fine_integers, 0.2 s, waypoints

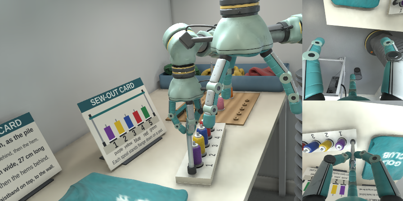R 588 13 163, 0 -1 -100, 87 50 0, 8, tips 0 -12 146, 11 6 146, -11 6 146. L 554 320 321, 0 0 -100, 0 -100 0, 142, tips 0 82 147, 71 -41 147, -71 -41 147. Camera 753 822 506, -9 -95 -29, -99 12 -11
58758,1275,16254,15738,27146,-82,832,0,-1162,14650,1116,599,14599,-1074,574,14614,55390,32024,32090,31397,20,-27,14210,0,8201,14657,7109,-4105,14653,-7108,-4106,14653

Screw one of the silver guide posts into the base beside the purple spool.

58711,1489,16113,13456,28398,18,0,0,-762,14450,516,399,14299,-574,175,14314,55411,32024,32080,31408,35,-33,14210,0,8201,14656,7109,-4105,14653,-7108,-4106,14653
